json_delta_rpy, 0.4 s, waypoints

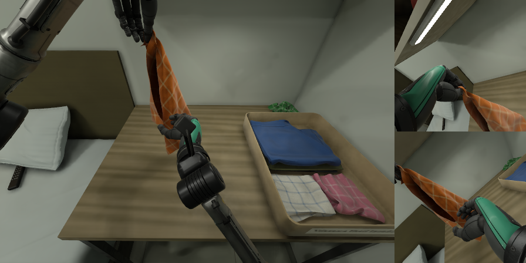R 493 81 1022, 61 77 -21, 79 -62 0, 28, tips 15 25 124, 21 68 125, 4 69 125, -13 69 122, -27 71 110. L 576 115 1218, 39 12 -91, -85 -34 -41, 0, tips 12 -46 123, 21 -53 126, 2 -50 125, -13 -47 122, -28 -49 110. Base. Head 0 32. Camera 155 0 1283, 76 0 -65, 0 -100 0

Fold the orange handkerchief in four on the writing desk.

{"right": {"position": {"x": 5.0, "y": 15.0, "z": -5.0}, "rotation": {"roll": 0.0, "pitch": 0.0, "yaw": 0.1}, "thumb": {"thumb_x": 0.2, "thumb_y": -0.2, "thumb_z": 0.0}, "index": {"index_x": 0.0, "index_y": -0.2, "index_z": 0.0}, "middle": {"middle_x": 0.0, "middle_y": 0.7, "middle_z": 0.1}, "ring": {"ring_x": 0.0, "ring_y": -0.1, "ring_z": 0.0}, "little": {"little_x": 0.0, "little_y": 0.4, "little_z": 0.0}}, "left": {"position": {"x": -0.4, "y": 0.6, "z": 0.0}, "rotation": {"roll": 0.0, "pitch": 0.0, "yaw": 0.1}, "thumb": {"thumb_x": 8.4, "thumb_y": -33.1, "thumb_z": -19.6}, "index": {"index_x": -1.6, "index_y": 22.1, "index_z": -10.7}, "middle": {"middle_x": 2.8, "middle_y": 10.6, "middle_z": -6.1}, "ring": {"ring_x": 0.0, "ring_y": -0.8, "ring_z": 0.0}, "little": {"little_x": 0.0, "little_y": -0.9, "little_z": -0.1}}, "base": {"forward": 0.4, "left": 0.1, "turn_left": -0.1}, "head": {"pan": 0.0, "tilt": 0.4}}
